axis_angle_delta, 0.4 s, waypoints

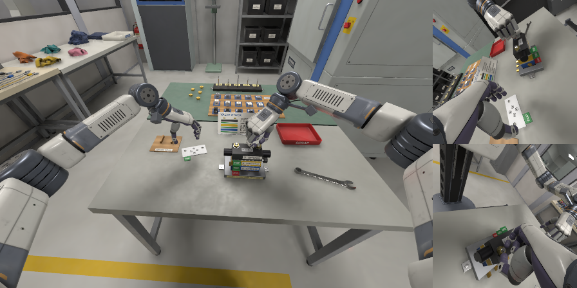R 557 -172 122, 1 0 -100, -46 89 -1, 4, tips 17 34 107, 18 62 109, 6 43 72, -10 40 64, -22 39 58. L 622 94 110, 0 0 -100, -33 94 0, 70, tips 15 -4 125, 21 -90 126, 4 -90 125, -12 -90 122, -27 -91 109. Base. Head -2 43. Camera 133 -4 530, 73 -3 -68, -4 -100 0

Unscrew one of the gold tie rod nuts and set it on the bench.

right position: -0.4 0.3 0.1; rotation: 0.00 0.02 1.00 51.6; gripper: 0.0; thumb: 0.0 0.3 -0.1; index: 0.0 -0.2 -0.1; middle: 0.0 0.0 0.2; ring: 0.0 0.0 0.2; little: 0.1 0.0 0.1
left position: 0.0 0.0 0.0; thumb: 0.0 0.0 0.0; index: 0.0 0.0 0.0; middle: 0.0 0.0 0.0; ring: 0.0 0.0 0.0; little: 0.0 -0.1 0.0
base: 0.0 0.0 0.0
